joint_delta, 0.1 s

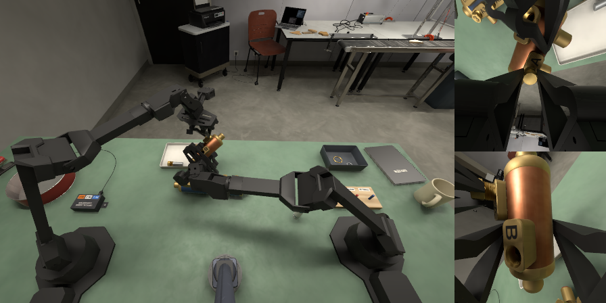R joints 75 52 49 -70 76 -30, 398 62 136, 93 -7 -37, -34 -58 -74, 54. L joints 48 25 61 4 75 15, 419 53 204, 17 -29 -94, 55 82 -15, 17. Camera -82 -3 666, 66 -3 -75, -4 -100 0

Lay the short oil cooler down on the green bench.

R500500500500500498490 L500500500500500728490
